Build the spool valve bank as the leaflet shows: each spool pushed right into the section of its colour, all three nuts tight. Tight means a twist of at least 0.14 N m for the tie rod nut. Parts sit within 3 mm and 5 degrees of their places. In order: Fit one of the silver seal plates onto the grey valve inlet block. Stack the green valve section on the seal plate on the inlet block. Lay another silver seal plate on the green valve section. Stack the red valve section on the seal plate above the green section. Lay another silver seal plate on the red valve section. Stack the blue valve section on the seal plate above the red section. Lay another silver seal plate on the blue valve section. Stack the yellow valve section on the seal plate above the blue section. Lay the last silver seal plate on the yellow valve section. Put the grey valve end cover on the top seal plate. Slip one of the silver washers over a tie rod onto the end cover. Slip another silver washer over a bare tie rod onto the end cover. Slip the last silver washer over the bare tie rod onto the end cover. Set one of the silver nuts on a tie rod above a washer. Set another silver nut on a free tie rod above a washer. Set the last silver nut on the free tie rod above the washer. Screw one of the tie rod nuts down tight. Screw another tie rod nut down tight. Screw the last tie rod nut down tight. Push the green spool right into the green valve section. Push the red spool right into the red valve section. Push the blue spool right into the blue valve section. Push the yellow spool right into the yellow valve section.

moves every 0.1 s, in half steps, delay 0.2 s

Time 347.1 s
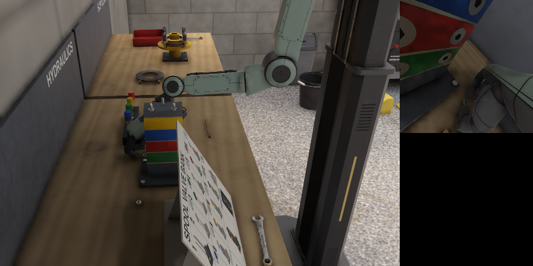C530 R454683526500600500409499458014t522533629i523580630m508552589r487548579e564609541

Rt500503500i500497500
Rt500505500i500496500
Ri500496500
Ri500496501
Ri500496501
Rt500501500i500496501
Rt500502500i501495500
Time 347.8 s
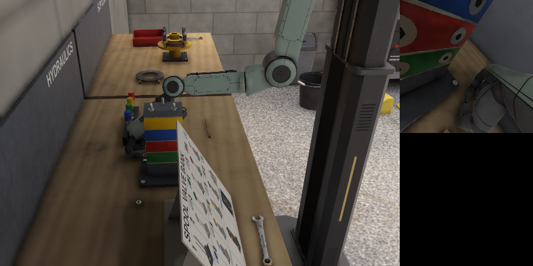C530 R454683526500600500409500458007t522537629i524575630m508552589r487548579e564609541

Rt500503500i501495500
Rt500503500i501495500
Rt500500499i499500500
Rt500502498i500498499m500500499r500500499
Rt501505497i501496497m500500496r500500496
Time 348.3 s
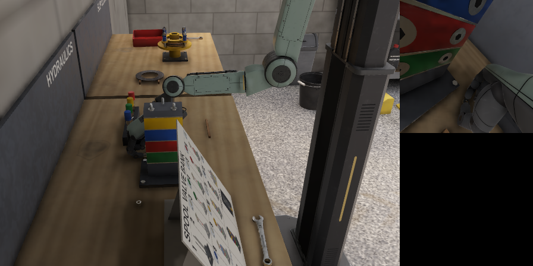C530 R454683526500600500409499458003t522539629i525570631m508552589r487548579e564609541

Ri501496498
Rt501506498i501495498m500500496r500500496
R500498500m500500496r500500497
R500490500m500500496r500500497
R500476500m500500496r500501497
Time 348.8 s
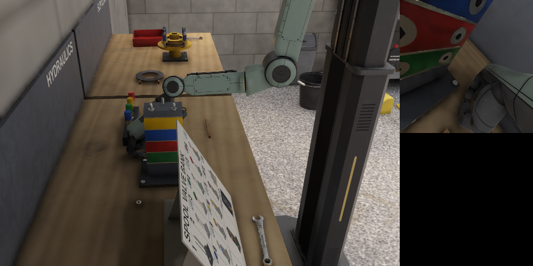C530 R454683526500600500409500458003t522539628i525569630m508552585r487549575e564609541

R500462500
R498454499m500500496r500501497
R498452499
R500464500m500501497r500501497
R500484500
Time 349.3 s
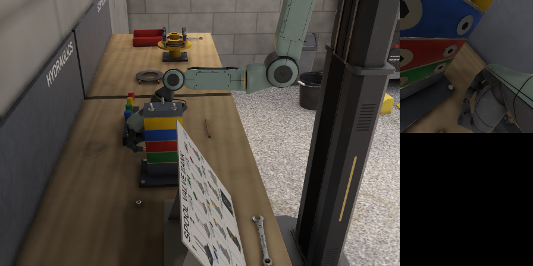C530 R454677526499600500409500458003t522539629i525569630m508552580r487549571e565609541

hold
hold
R506476501500502500500
R514448499
R519422495500504500500m500501499r500501500
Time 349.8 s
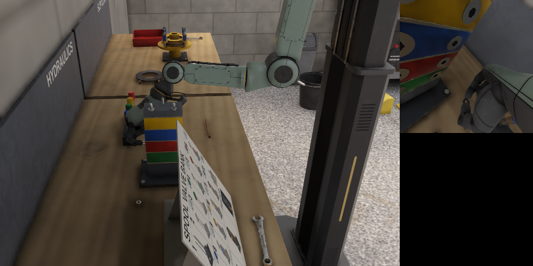C530 R454671526500600500409500458003t522539629i525569630m508553576r486551568e565609541

R524404491500506500500
R530392485500506500500
R532390477500504500500
R533392468500504500500
R534396462499504497500
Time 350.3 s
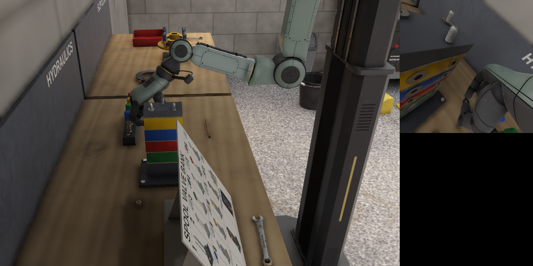C530 R460649524499600500408499462004t522539629i525569630m508554575r486551568e571609540

R534402453500504496500
R532412445499504497500
R528434444499504497500
R521460452
R513486466499500497500
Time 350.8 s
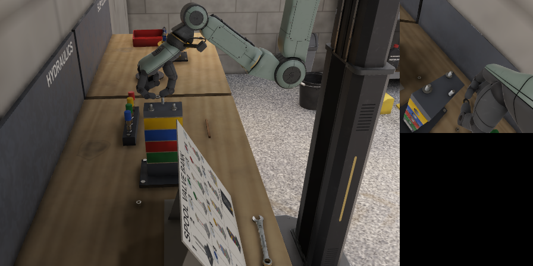C530 R469621513499600500406499466004t522539629i525569630m508554575r486551568e569609539

R508506479499500497500
R503510490
hold
hold
hold
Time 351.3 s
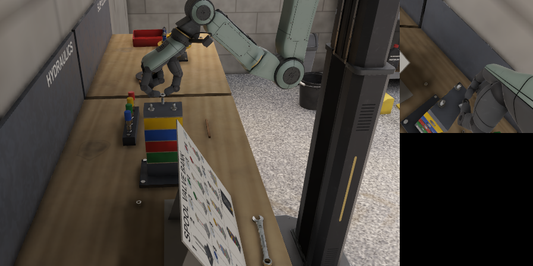C530 R473617505500600500406500467004t522539629i525569630m508554575r486551568e567609538

R502504501
R502508501499500502500
R502508501
R502506501
R500506500
R500506500
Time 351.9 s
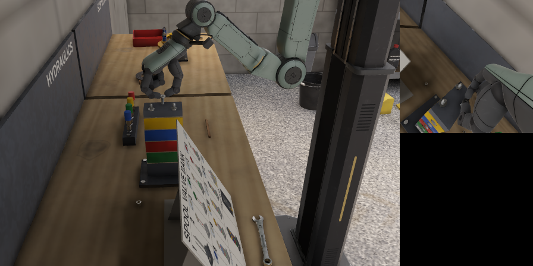C530 R473618505500600500406500467004t522539629i525569630m508554575r486551568e569609538

R500506500
R500506500
hold
hold
hold
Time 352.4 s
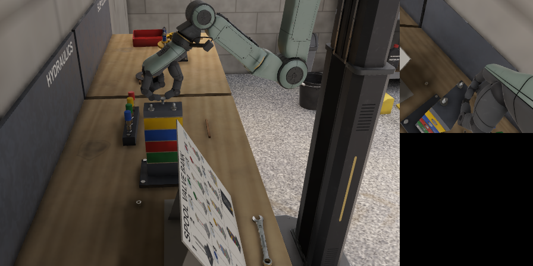C530 R473620505500600500406500467004t522539629i525569630m508554575r486551568e570609539

R500504500
R500508500
R500508500
R500508500
R500510500
R500508500
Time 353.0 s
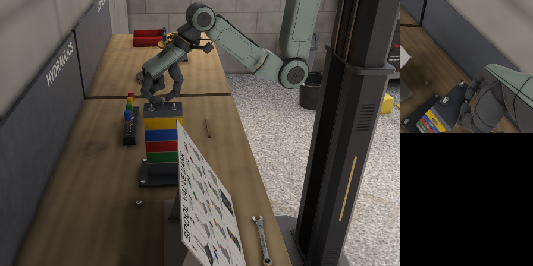C530 R473621505500600500406500467004t522539629i525569630m508554575r486551568e571609539

R500504500
R500502500
hold
Rt502506498
Rt502504498i500497498
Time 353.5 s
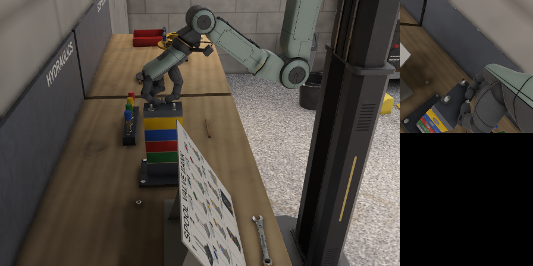C530 R473623505500600500406500467004t522539629i525569630m508554575r486551568e572609539

Rt500501499i500499499
Rt499500500i500501500
Rt499499500
Rt500498500i500501500
Rt500496500i499505500m500499505r500498504
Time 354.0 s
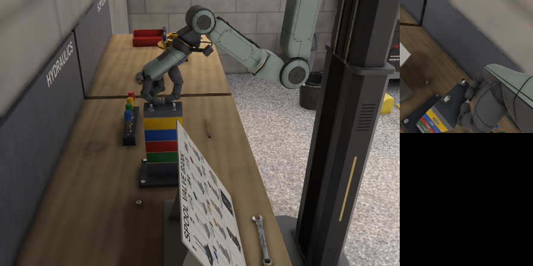C530 R473623505500600500406500467004t522539629i524570630m508554575r486551568e572609539

Rt500494500i499508500m500499507r500499506
Rt500494500i499508500m500500507r500499506
Rt500497500i499505500m500500507r500499507
Rm500500506
R500496500m500499505r500499504
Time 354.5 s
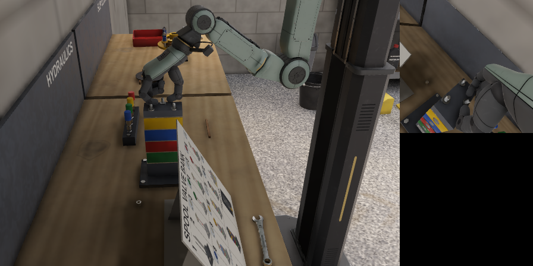C530 R473623505500600500406500467013t522533629i523578630m508553582r486550573e572609539

R500480500
R499466502500502500500m500500502
R499470509500504500500r500500501
R498484520500508500500
R493506540501518498500
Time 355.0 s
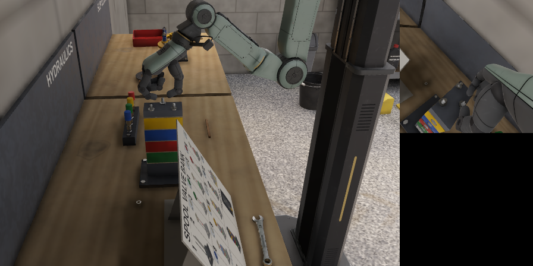C530 R473619505500600500405499467015t522532629i523580630m508552589r487549579e570609539

R490524561501528498500
R487540582500536500500
R482550598500542500500
R482556606502542501500
R481558607502542501500
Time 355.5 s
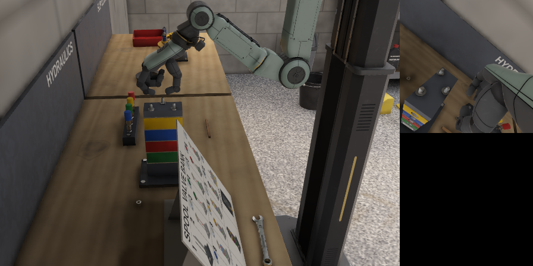C530 R471622519500600499401500488015t522532629i523580630m508553590r487549580e573609540

R481556607502542501500
R480556606503542502500
R480556606503542502500
R479556608503542499500
R479556608503542499500
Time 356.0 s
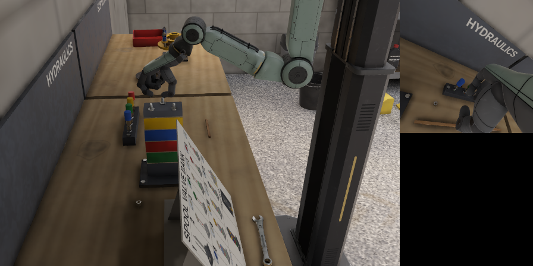C530 R465639551500600499405500531015t522532629i523580630m508553590r487549580e576610540

R479556608503542502500
R479554608503542502500
R479554608502542501500
R477554607502544501500
R478554605503544499500
